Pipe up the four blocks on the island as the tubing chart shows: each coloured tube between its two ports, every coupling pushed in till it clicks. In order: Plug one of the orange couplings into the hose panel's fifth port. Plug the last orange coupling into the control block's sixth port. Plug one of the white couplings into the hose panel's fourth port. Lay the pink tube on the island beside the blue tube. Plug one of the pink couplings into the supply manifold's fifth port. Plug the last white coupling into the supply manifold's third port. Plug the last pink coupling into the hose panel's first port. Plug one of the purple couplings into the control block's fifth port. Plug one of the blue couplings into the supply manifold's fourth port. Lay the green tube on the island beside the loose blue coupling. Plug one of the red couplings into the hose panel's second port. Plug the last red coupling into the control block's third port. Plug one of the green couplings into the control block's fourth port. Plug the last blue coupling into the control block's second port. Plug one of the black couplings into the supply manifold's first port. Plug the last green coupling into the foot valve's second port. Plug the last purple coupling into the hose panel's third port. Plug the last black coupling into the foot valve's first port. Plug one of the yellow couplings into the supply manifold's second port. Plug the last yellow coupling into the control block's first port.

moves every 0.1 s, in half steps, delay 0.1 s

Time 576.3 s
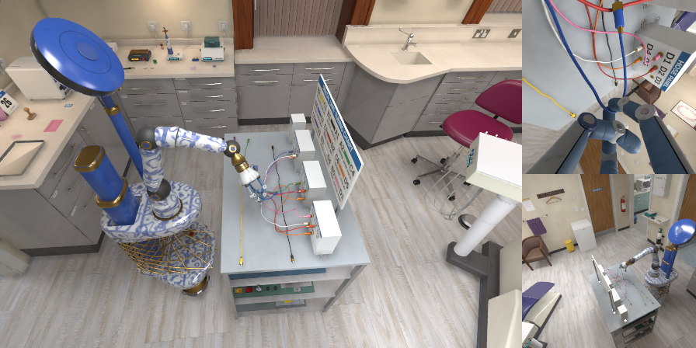C549 R499725408548571448548429448013t500528602i507503646m494504646e390665437

R481504489498536501500
R481504489500536500500
R481506489500536500500t500500499
R483506488500536500500
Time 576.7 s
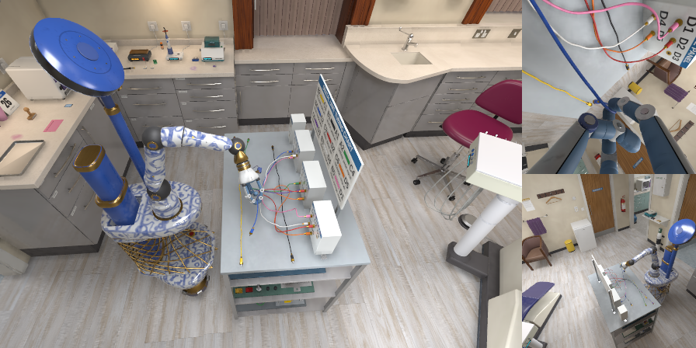C549 R495726405533571438533429437013t500528603i507503646m494504646e395666437

R483506488501534502500t500500499
R483506488499532503500
R482506486498528501500
R483506488500520500500t500500501
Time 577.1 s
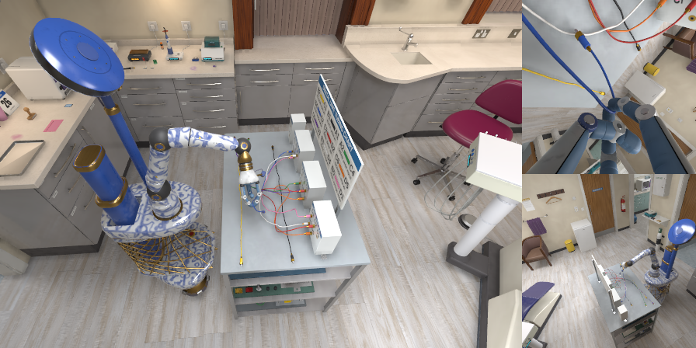C549 R491727403516571431516430431013t500528601i507503646m493503646e401668438

R488502493500510500500
hold
hold
hold
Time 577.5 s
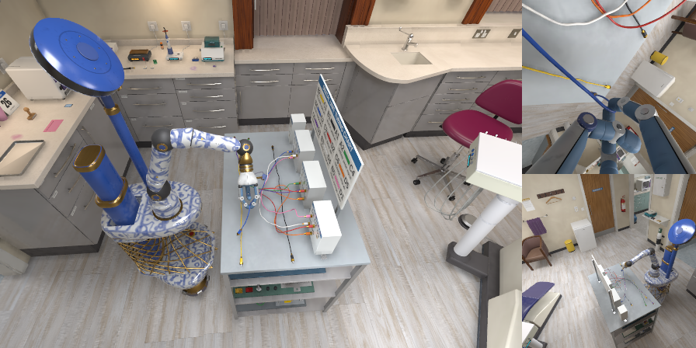C549 R488728401510571430510429430013t500528602i507503646m493503646e403668438

Rt500500499
hold
hold
hold
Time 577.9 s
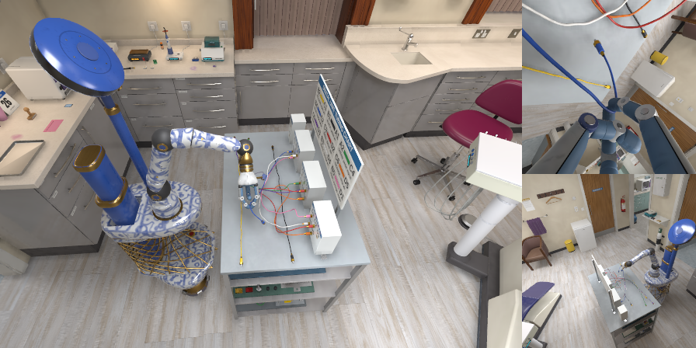C549 R488728401510571430510429430013t500528602i507503646m494503646e403668438

hold
Rt500500501
hold
hold
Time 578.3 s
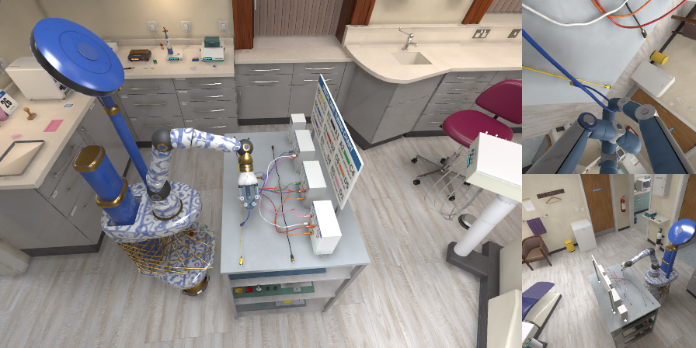C549 R488728401510571430510429430013t500528602i507503646m494503646e403668438

hold
hold
Rt500500499
hold
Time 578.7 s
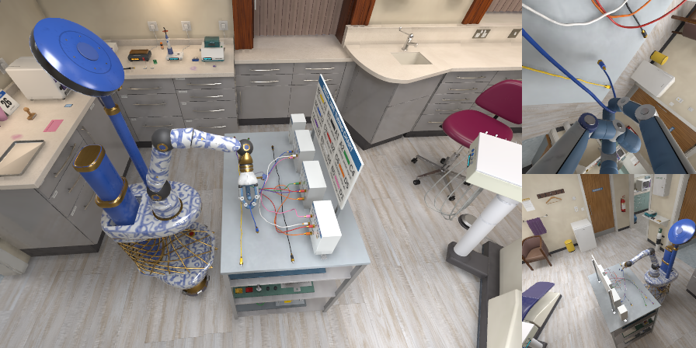C549 R488728401510571430510429430013t500528603i507503646m494503646e403668438

hold
hold
hold
Rt500500501
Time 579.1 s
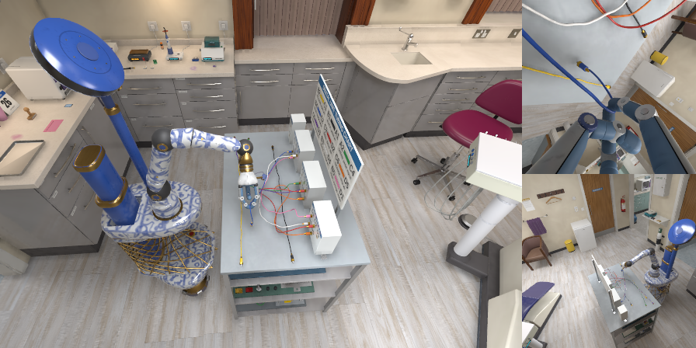C549 R488728401510571430510429430013t500528601i507503646m494503646e403668438

R500504496
R504514489
R507524483
R509528482
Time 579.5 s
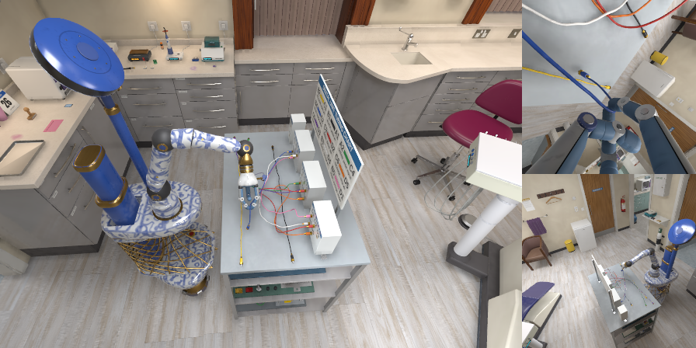C549 R488729400510571430510429430013t500528602i507503646m494503646e403668438

R505530488500498500500t500500499
R501530502
R500530513500498500500
R497530521
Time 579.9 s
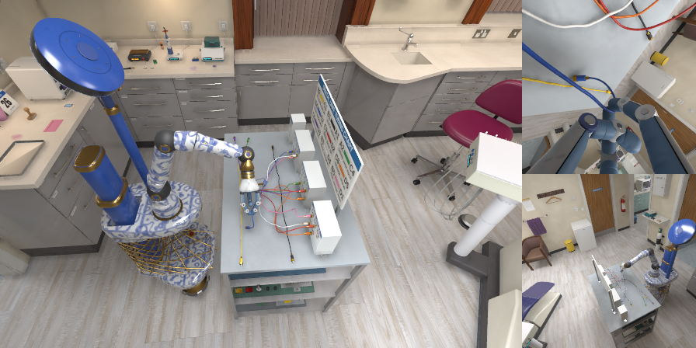C549 R490736398510571430511429430013t500528602i507503646m494503646e406669437

R496530524500498500500
R495528527t500500501
R495526527502498499500
R495526527502498499500
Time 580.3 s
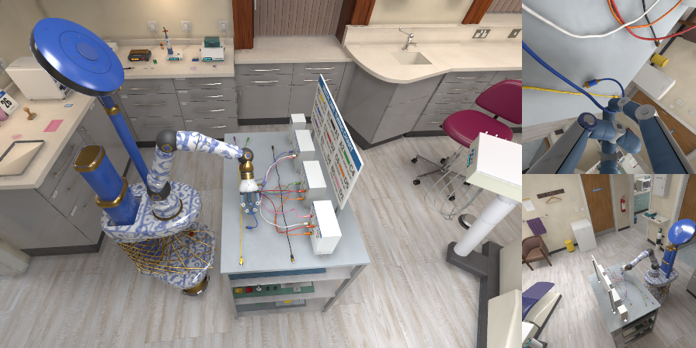C549 R489742403511570430511429431013t500528602i507504646m493503646e407670439

R496526524500498500500
R497528526500498500500
R496528524t500500499
R495528522
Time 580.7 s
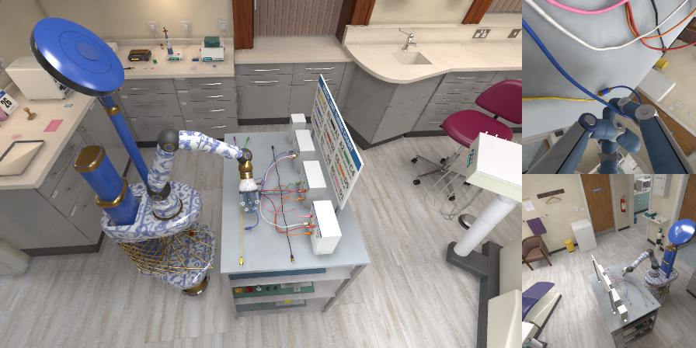C549 R488748408512570430512429431013t500528603i507504646m493503646e408670440

R496530520501498502500
R498528519
R498528519500498500500
R498528519t500500501
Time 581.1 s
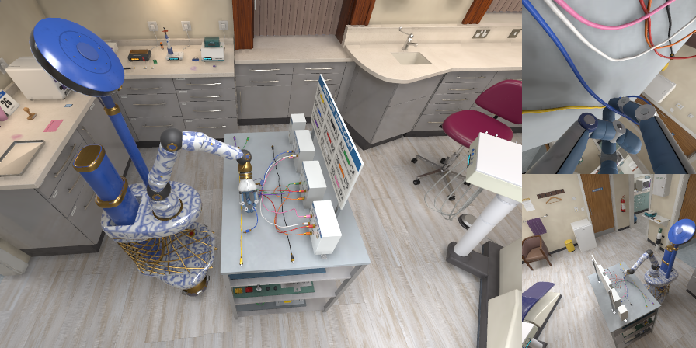C549 R487755413513571430513429431013t500528602i507504646m493503646e411671442

R496524515
R497512508
hold
R500500500
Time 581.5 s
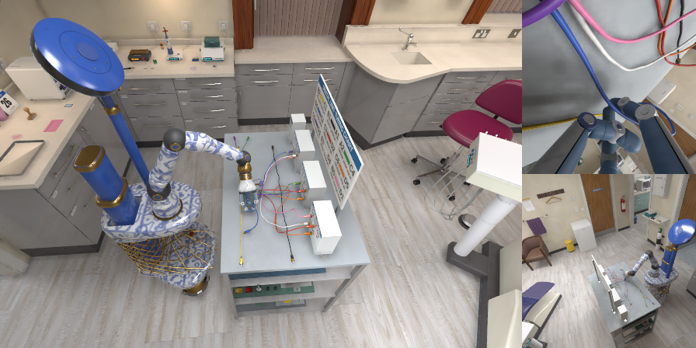C549 R487759416513570430513429431013t500528602i507504646m493503646e412672443

Rt500500499
hold
hold
hold
hold
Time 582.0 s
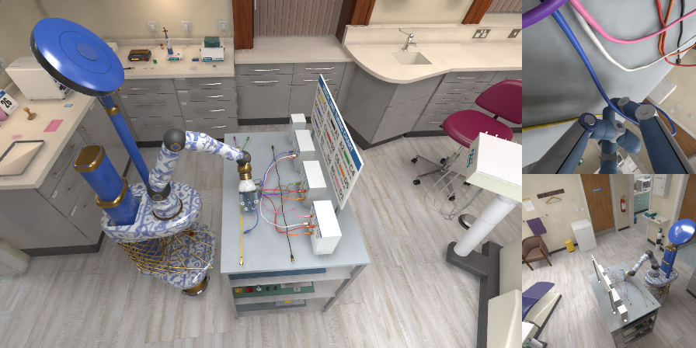C549 R487759416513571430513429431013t500528602i507504646m493503646e412672443

Rt500500501
Ri508505501m492505501
hold
Ri507504500
